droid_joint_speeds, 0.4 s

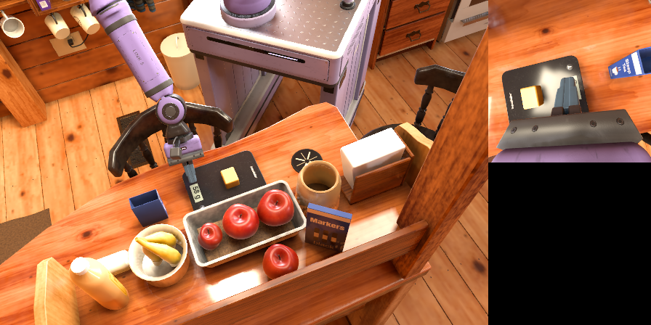R joints 32 62 48 113 -144 14 -94, 872 47 102, 49 42 -76, 66 -75 1, 0. Camera 1341 506 1062, -48 -30 -82, -42 91 -8

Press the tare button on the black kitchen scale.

[-0.06, 0.03, -0.02, -0.06, 0.02, -0.01, 0.00, 1.00]
